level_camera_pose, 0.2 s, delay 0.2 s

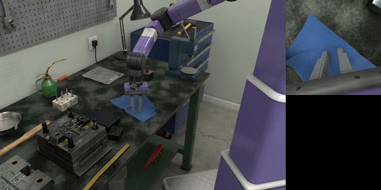R -27 720 1083, 0 100 0, -99 0 -11, 22. Camera 734, 1 51 86, 100 -1 0
R493680521500600500401500489022

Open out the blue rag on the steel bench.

R494680521500600500401500489012
